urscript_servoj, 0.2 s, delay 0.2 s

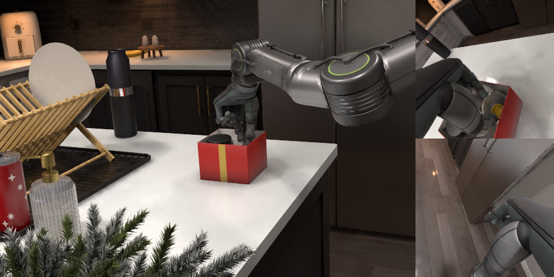R joints 31 50 98 46 -89 15, 688 -494 183, 0 0 -100, 100 0 0, 114, tips 18 -13 147, 25 124 148, 5 125 149, -15 125 145, -33 123 122. L joints 10 67 83 69 -60 -4, 594 689 88, 0 0 -100, -100 -1 0, 21, tips 18 -29 148, 18 -82 149, 7 -52 88, -12 -48 78, -25 -46 71. Torso joints 832. Camera -638 1196 479, 91 -30 -28, -33 -94 -7
servoj([0.5439, 0.8702, 1.7087, 0.8026, -1.5448, 0.2542]) # right
rq_move(0) # right
set_thumb([0.018, -0.013, 0.147]) # right
set_index([0.025, 0.124, 0.148]) # right
set_middle([0.005, 0.125, 0.149]) # right
set_ring([-0.015, 0.125, 0.145]) # right
set_little([-0.033, 0.123, 0.122]) # right
servoj([0.1732, 1.1686, 1.4500, 1.1960, -1.0415, -0.0628]) # left
rq_move(209) # left
set_thumb([0.018, -0.029, 0.148]) # left
set_index([0.018, -0.082, 0.149]) # left
set_middle([0.007, -0.052, 0.088]) # left
set_ring([-0.012, -0.048, 0.078]) # left
set_little([-0.025, -0.046, 0.071]) # left
set_torso([0.832])

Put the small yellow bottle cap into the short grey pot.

servoj([0.5429, 0.8715, 1.7118, 0.8034, -1.5453, 0.2561]) # right
servoj([0.1055, 1.3462, 1.4817, 1.3781, -1.0040, -0.0600]) # left
set_thumb([0.018, -0.028, 0.148]) # left
set_index([0.018, -0.083, 0.149]) # left
set_ring([-0.012, -0.048, 0.079]) # left
